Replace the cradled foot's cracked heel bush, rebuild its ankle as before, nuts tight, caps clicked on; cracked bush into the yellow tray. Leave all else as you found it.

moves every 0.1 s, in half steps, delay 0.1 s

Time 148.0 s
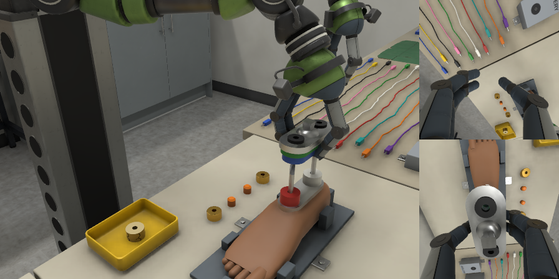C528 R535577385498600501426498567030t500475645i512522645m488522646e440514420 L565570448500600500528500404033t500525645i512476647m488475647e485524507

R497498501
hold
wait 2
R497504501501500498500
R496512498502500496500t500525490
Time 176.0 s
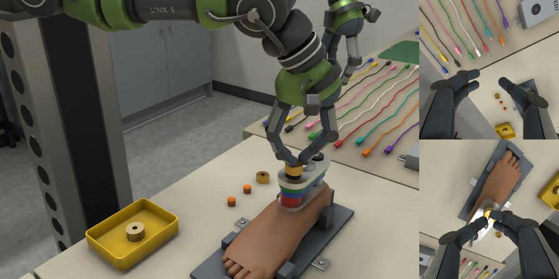C528 R530577379495600501401495514005t500489644i512509643m488514646e436516415 L566569449500600500528500404033t500525645i512476647m488475647e485524507

R495492502500410500500i500508503
R495496502500376500500
R496498503500362500500i500502500
R498498504501356498500
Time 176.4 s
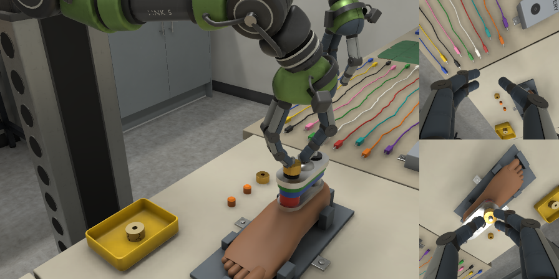C528 R530576379495600498406495466017t500483646i512517647m488516647e439513411 L565569448500600500528500404033t500525645i512476647m488475647e485524507

R498496504501356498500
R496496503503356499500
R496498503502356501500
R496498500502356501500
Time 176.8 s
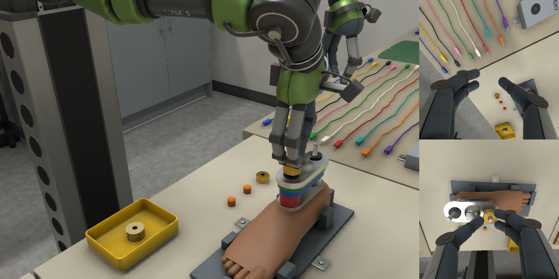C528 R529576379498600495462495408017t500482646i512517647m488516647e449505405 L565569448500600500528500404033t500525645i512476647m488475647e485524507

R495498502502356501500
R495496502502356501500
R495496502502358501500
R495496502502358501500
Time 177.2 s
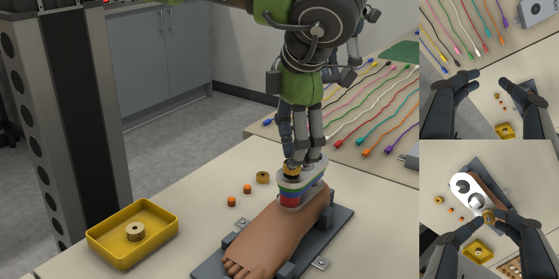C528 R529577379502600495544495410017t500482646i512517647m488516647e462493401 L565569448500600500528500404033t500525645i512476647m488475647e485524507

R495496502502356501500
R493496501500356500500
R493496501499356502500
R494496499499356502500
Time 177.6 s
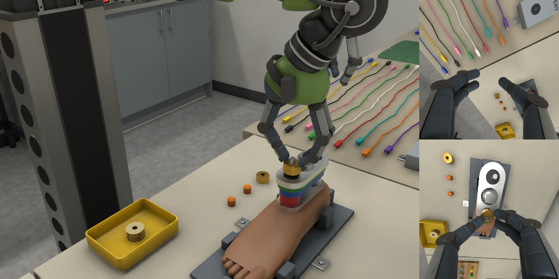C528 R529576378505600499596495472017t500482646i512517647m488516647e468488405 L566570448500600500528500404033t500525645i512476647m488475647e485524507

R494496499499356502500
R494498499499356502500
R494498499497358501500
R496498498498358499500
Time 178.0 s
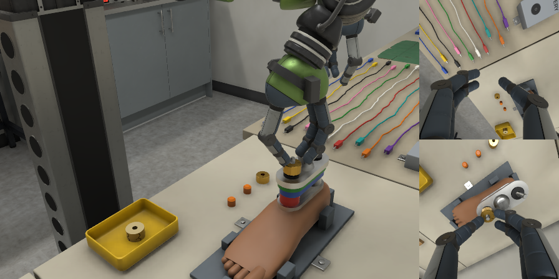C528 R529576378504600503585495552017t500482646i512517647m488516647e461499412 L566569449500600500528500404033t500525645i512476647m488475647e485524507

R496498498498358499500t500501500i500499500m500499500
R498498499500356500500t500506498i500496499m500496499
R498498499497356501500t500501500i500499500m500499500
R498498499498356499500t500507497i500495498m500495498
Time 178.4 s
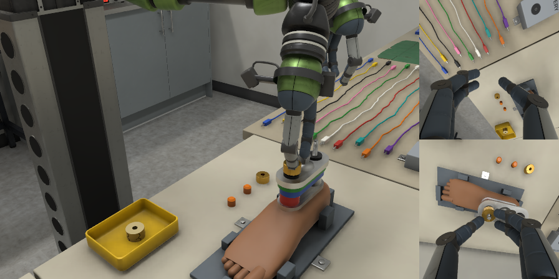C528 R530576378501600505518495598013t500485645i512515646m488515646e448509417 L565569449500600500528500404033t500525645i512476647m488475647e485524507

R497500501498356499500t500499501i500500501m500500501
R499500502498356499500
R500500500498368499500i500501501m500502501
R501504498501408498500
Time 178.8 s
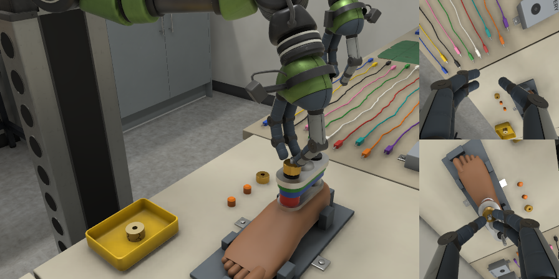C528 R530576379496600504439495579012t500485645i512515647m488514647e438515418 L565569448500600500528500404033t500525645i512476647m488475647e485524507

R499512497502452501500
R498514499502484501500
R496516498
R496516498m500499500
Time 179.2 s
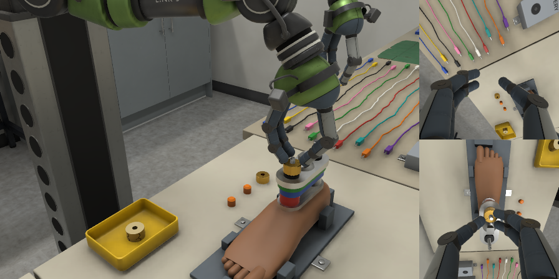C528 R530577379495600503418494557013t500485646i512515646m488515647e438515417 L565569449500600500528500404033t500525645i512476647m488475647e485524507

hold
hold
R495516497500546500500
R492516498500590500500i500498502
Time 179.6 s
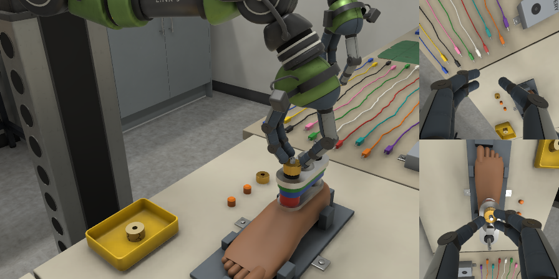C528 R530577378495600503419494558014t500485646i512516646m488515647e438515417 L565569449500600500528500404033t500525645i512476647m488475647e485524507

R494516499500626500500i500498502
R494514499500640500500
R496514500498644499500i500500503
R496514500496646500500
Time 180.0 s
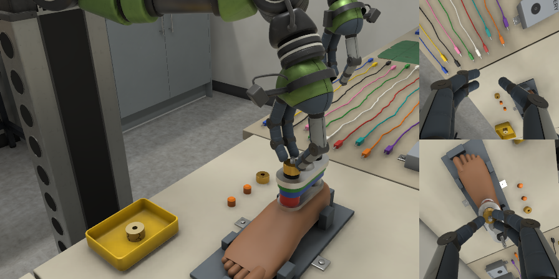C528 R529577378498600507473492596013t500484646i512513645m488515647e445511417 L565569448500600500528500404033t500525645i512476647m488475647e485524507

R496514500496648500500i500501503
R496514500497648501500i500502503
R496514500497648501500t500502499i500504504
R496514500497646501500t500503499i500505504
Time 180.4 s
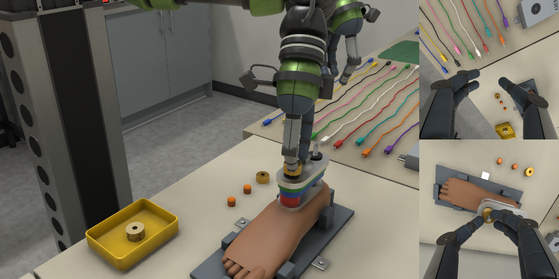C528 R529577378504600506553492584013t500482646i512510645m488515647e457502414 L565569449500600500528500404033t500525645i512476647m488475647e485524507

R493514501498646504500t500504499i500507505
R493516501498646504500t500505499i500509505
R492516503500646504500t500506499i500510505
R494516504499646502500i500512505
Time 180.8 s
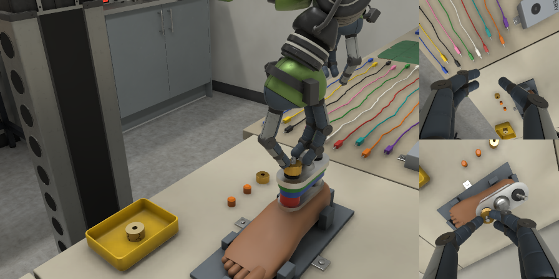C528 R530577378507600501598493517013t500481646i512508645m488515647e468489406 L565569449500600500528500404033t500525645i512476647m488475647e485524507

R493516505499646502500t500507498i500513505
R495516506499646502500t500508498i500515505
R494516508502646501500t500508498i500515505
R494516508502646501500i500515505
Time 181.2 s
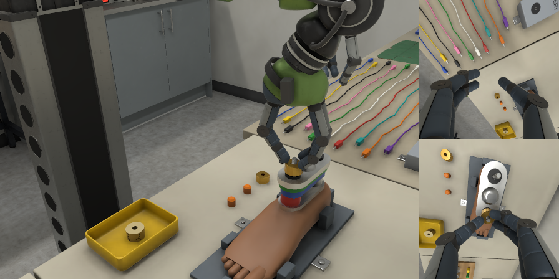C528 R530577378506600495578493438012t500484645i512511645m488515647e466488402 L565569448500600500528500404033t500525645i512476647m488475647e485524507

R495516506502646501500t500506499i500514505
R495516504502646501500i500514505
R496516503504646502500t500502500
R495516502504646502500t500500501m500498499
